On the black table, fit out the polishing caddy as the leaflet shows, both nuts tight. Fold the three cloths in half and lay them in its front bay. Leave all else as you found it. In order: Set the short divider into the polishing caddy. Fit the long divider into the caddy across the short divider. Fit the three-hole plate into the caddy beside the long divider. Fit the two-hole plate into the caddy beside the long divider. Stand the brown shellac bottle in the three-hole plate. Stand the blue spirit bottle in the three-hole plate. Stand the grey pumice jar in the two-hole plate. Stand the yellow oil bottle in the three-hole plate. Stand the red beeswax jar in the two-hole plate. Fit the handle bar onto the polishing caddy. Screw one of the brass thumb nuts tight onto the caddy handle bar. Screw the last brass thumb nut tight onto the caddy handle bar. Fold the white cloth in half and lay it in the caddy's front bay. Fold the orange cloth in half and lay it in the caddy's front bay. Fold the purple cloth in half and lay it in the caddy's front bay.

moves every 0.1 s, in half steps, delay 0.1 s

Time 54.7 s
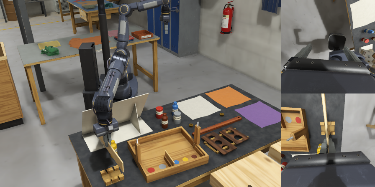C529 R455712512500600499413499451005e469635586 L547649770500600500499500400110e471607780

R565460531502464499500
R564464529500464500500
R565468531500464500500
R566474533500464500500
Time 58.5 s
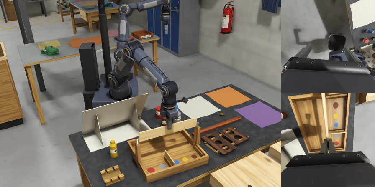C529 R531715544500600500535500406005e488626602 L547650770500600500499500400110e471607780

R498508501
R498508501
R498508501
R497508502
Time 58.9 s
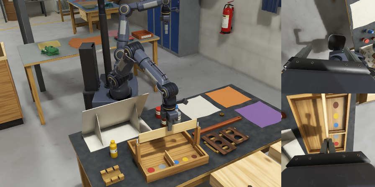C529 R531718544500600500535500406005e489626601 L547650770500600500499500400110e471607780

R497510502
R497510502
R499510503
R499510503
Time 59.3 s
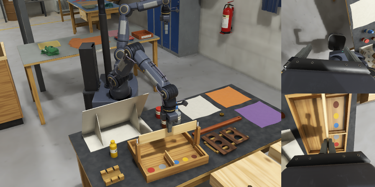C529 R531720544500600500535500406005e489627600 L547650770500600500499500400110e471607780

R498510501
R497508502
R498508501
R498508501
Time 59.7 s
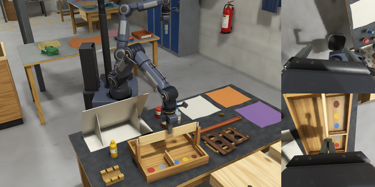C529 R531723544500600500535500406005e490628600 L547649770500600500499500400110e471607780

R498510501
R497510502
R498508501
R498508501
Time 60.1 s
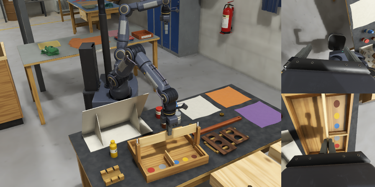C529 R531725544500600500535500406005e490629599 L547650770500600500499500400110e471607780

R498510501
R497510502
R499510503
R499508503
